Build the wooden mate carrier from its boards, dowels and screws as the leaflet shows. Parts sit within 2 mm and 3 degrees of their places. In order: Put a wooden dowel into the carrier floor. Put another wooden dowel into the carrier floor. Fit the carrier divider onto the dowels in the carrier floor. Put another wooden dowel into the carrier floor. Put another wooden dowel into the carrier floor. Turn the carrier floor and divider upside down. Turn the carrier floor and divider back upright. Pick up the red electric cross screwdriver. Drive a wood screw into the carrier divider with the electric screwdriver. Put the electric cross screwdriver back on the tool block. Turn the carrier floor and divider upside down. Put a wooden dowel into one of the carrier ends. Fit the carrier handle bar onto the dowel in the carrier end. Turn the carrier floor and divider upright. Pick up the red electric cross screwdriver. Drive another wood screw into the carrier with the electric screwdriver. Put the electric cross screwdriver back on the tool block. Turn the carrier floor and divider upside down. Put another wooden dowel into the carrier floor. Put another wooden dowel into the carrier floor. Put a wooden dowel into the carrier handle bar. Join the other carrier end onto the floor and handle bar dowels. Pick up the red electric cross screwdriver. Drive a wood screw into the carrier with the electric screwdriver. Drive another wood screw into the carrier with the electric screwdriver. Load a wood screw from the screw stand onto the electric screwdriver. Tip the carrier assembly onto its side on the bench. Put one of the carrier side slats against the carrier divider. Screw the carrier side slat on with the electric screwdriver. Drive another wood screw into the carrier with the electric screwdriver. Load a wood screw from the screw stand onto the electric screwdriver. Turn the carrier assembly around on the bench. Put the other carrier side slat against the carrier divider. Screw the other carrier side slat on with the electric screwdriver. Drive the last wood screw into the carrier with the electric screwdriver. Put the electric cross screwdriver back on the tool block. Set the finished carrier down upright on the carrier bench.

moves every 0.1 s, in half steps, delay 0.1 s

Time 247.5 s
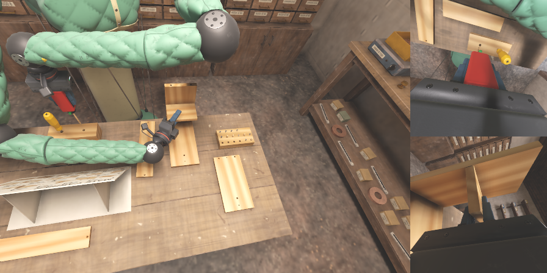C559 R495680385542499591500400499016e347663334 L397653369500600500402500482042e519572370

L610430516500494500500
L623440514502492500500
L625452514502490500500
L629458513502490500500
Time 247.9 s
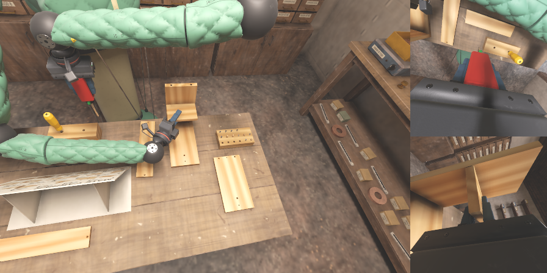C559 R495680385542499591500400499016e347663334 L421641371499600500403500477042e543562385

L631462513500490500500
L631468513500488500500e611464619
L633474510500486498500
L635478510500486498500
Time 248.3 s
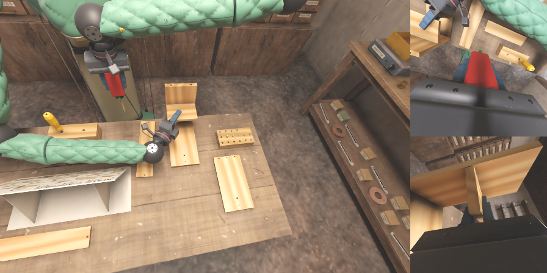C559 R495680385542499591500400499016e347663333 L448635373499600500405499469042e565554408

L635480510500488500500
L633484510500488500500
L637486508502486500500
L634490506502486498500e556490631
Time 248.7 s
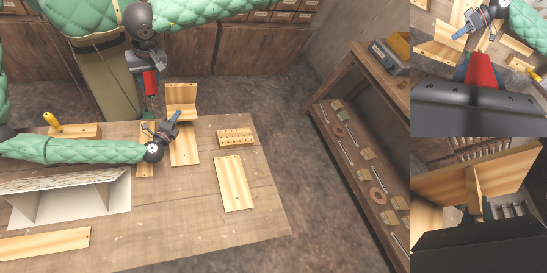C559 R495680385542499591500400499016e346663333 L476632375499600500408499460042e582552437

L636494504500484498500e546494629
L634498504500484498500e537500622
L630502503500484500500e529506613
L630502501500486500500
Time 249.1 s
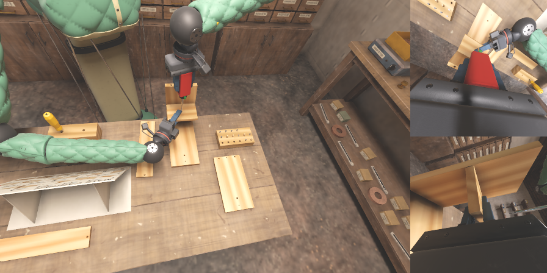C559 R495680385542499591500400499016e346663334 L504632376499600501413499450042e590551464

L630506501500484500500
L634514500502484498500
L629518499500482498500e506512566
R496488501 L629522497500482498500e504512556
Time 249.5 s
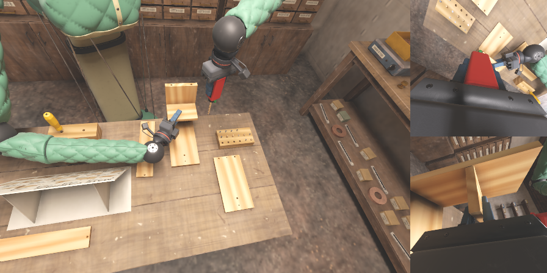C559 R495680385542499591500400499016e347662334 L532635376499600501419499441042e593553483

R496472501 L629526495500482500500e503512546
R498460500500500500500 L622532494500482500500
R500460502494500499500 L620542492500482498500
R504462501480502501500 L614552491500482498500
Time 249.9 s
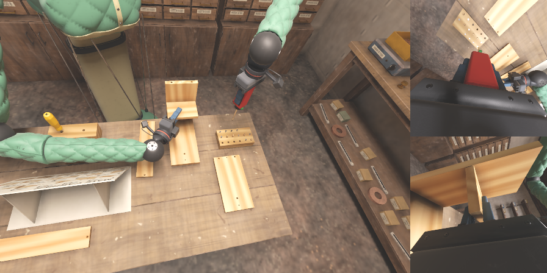C559 R495675385542501591501400501016e346660331 L558643375498600501428499431042e593556492

R510468500462506504500 L605562488500482498500
R515472494446510506500 L583570488500484498500e500528476
R515476492436512506500 L555572490500490498500e499528468
R512480488434514504500e536402416 L525558492500496498500e499524468
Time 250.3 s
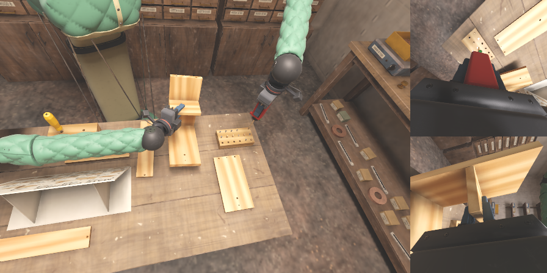C559 R499670385547534581507407535016e348645317 L577658373498600501436500423042e593562492

R512480486433514500500e540410427 L506542497
R508488485435512496500e541438449 L496524499
R509482480436512493500e538454470 L494502499
R509488478436512489500e536478486
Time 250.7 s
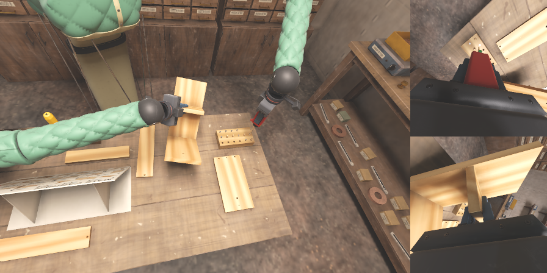C559 R502668381555566551512434574016e355630305 L579665372499600501436500423042e593564490

R509490478435512485500e534498499
R508490474433510482500e531510507
R508490473433508482500e528518512
R506490471432506478500e525520517
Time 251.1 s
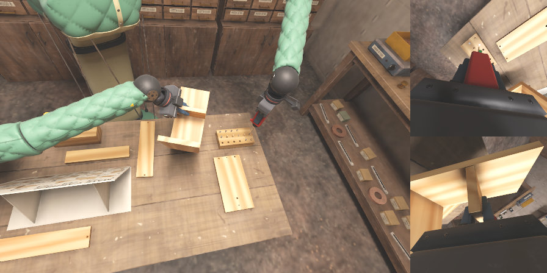C559 R504666375566574512513473596016e359631305 L578665372499600501436500423042e593564490

R504492471434504476500
R502496473434500476500
R502496471431496474500e502520514
R500498474431492474500e493514509
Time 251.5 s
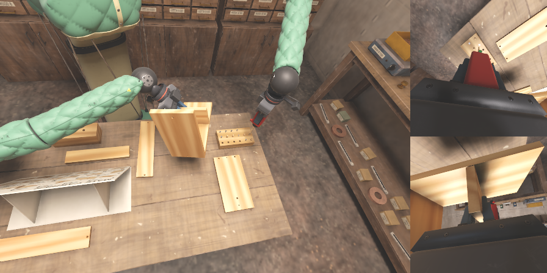C559 R506665369579558479513518598016e360636309 L578665372499600501436500423042e593564490

R498502472434488476500e485508506
R494506473434484478500e477504506
R494508473432480478500e472498500
R492512473432478480500e471492496
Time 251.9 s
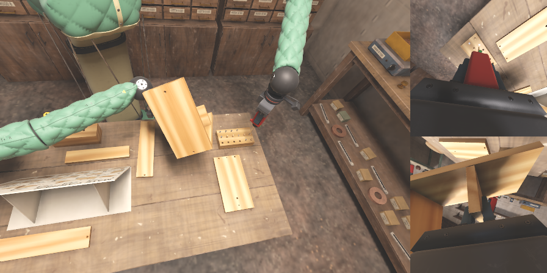C559 R506666364590530468509558581016e354637309 L578665372499600501436500423042e593564490

R490516473433476482500e471486492
R488520473435474485500e472480488
R486528472436472489500e474476486
R484536472436470493500e479472483
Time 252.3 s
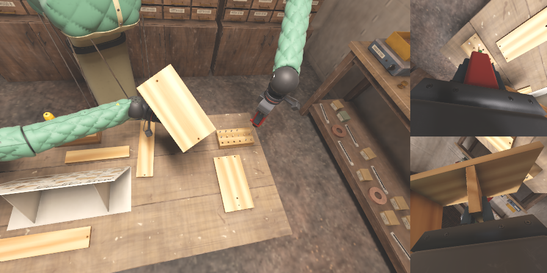C559 R505670359597506478505588548016e348633307 L578665372499600501436500423042e593564490

R481544470437472497500e483470484
R482548472443476498500e492476487
R482552476454482501500e500482490
R485554482466488501500
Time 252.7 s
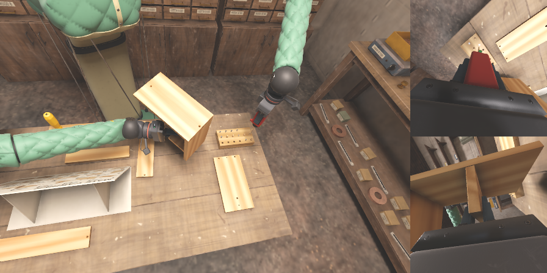C559 R501681354600500496501600509016e344627304 L578665372499600501436500423042e593564490

R493546491484494500500
R495538497
R498524500
R496514501
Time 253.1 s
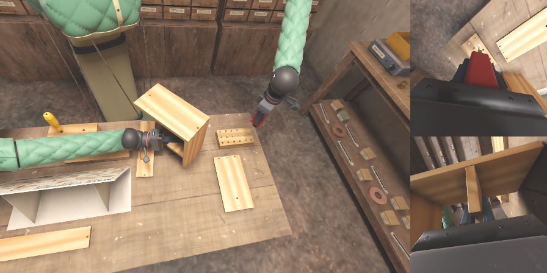C559 R501690352600500499500600502016e345630305 L578665372499600501436500423042e593564490

R496504501
hold
hold
hold
hold
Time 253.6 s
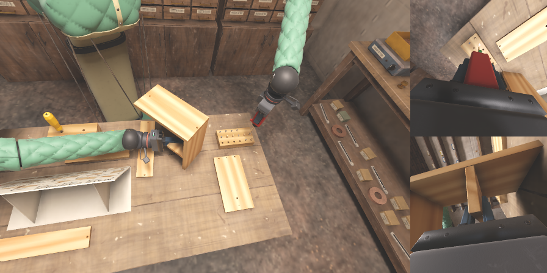C559 R501690353600499499501600501016e345630306 L578665372499600501436500423042e593564489

L496494499
L493494497
hold
hold
hold
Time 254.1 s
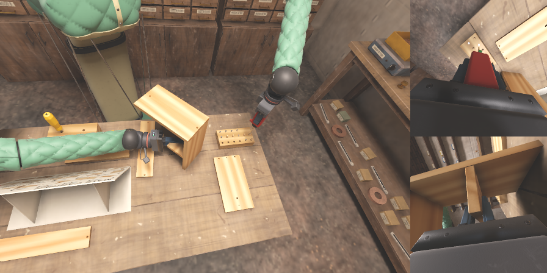C559 R501690353600500499500600501016e345630306 L578665372499600501436500423042e593564489

R498502498
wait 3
L496514501
L496532501
L496536501500498498500
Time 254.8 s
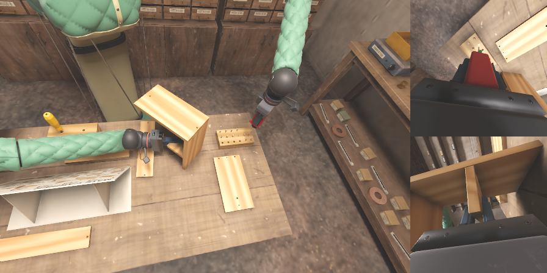C559 R501690353600499499501600501016e345630306 L578669372499600501436500423042e593566488

L498526500
L498512502
hold
hold
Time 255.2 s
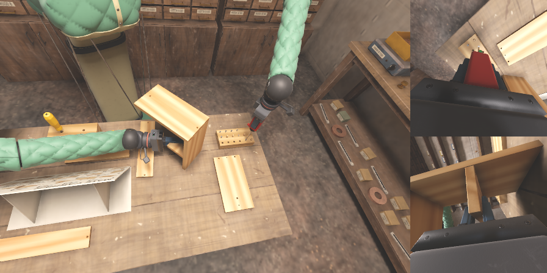C559 R501690353600500499500600501016e345630306 L578673372499600501437500423042e593568487

hold
L498496498
L498500498
L496502499
L496502501
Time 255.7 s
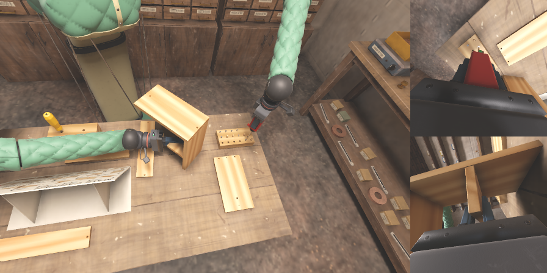C559 R501690353600499499501600501016e345630306 L578674372499600501437500423042e593568487

L496502501
L498504500
L496506501
L496510501
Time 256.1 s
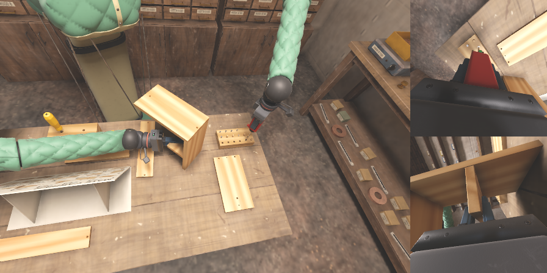C559 R501690353600499499501600501016e346630306 L578674372500600501437501423042e593568486

hold
hold
L498506502
hold
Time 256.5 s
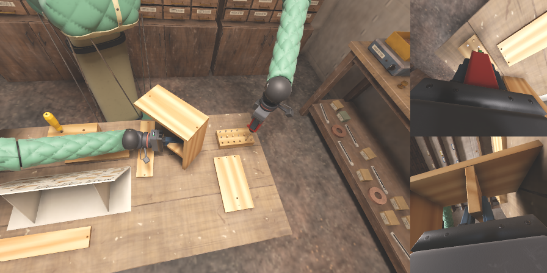C559 R501690353600499499501600500016e346630306 L578675372500600501437501423042e593568486

hold
hold
hold
hold
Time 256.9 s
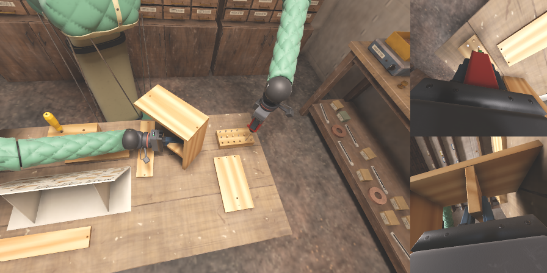C559 R501690353600499499501600501016e346630306 L578675372500600501437501423042e593569486

hold
L496484503
L496458503e501482494
Re508496497 L496420499
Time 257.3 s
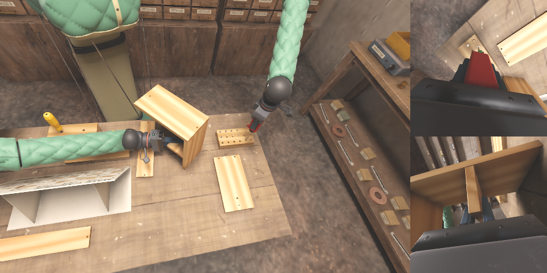C559 R501690353600500499500600500016e345631306 L578673372499600501437500423042e593567487

L489396496
L468380491
L443380482
L425380475
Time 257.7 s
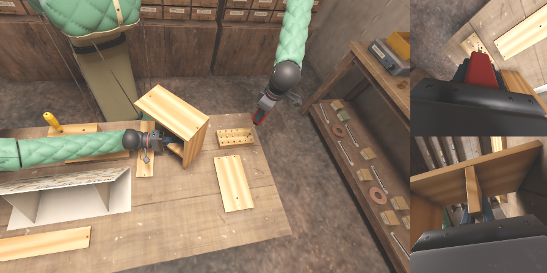C559 R501690353600499499501600501016e346630306 L574653370500600501437500423042e594558489

L417386470e497462454
L408388465e496458444
L406394466e493456438
L402396466e492460436
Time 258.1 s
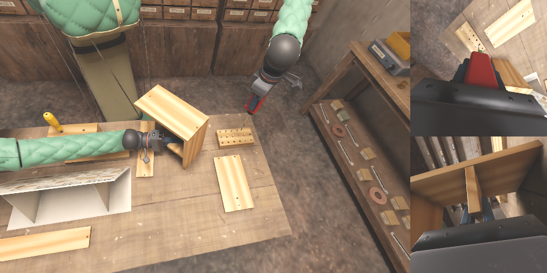C559 R501690353600499499501600501016e346630305 L557631364500600501437500423042e593550482

L402396468e490462433
L400398467e487458427
L400404465e482454420
L397404463e477452414
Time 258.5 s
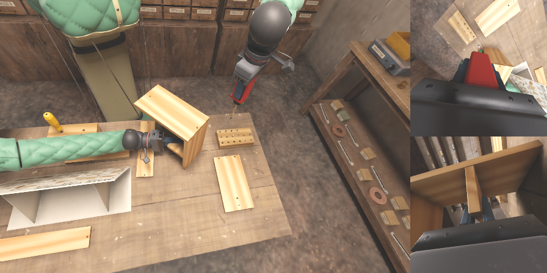C559 R501690353600499499501600500016e346630305 L538610357500600501437500423042e590540469

L400410465e476456419
L408428469e474462423
L421448473
L442480480
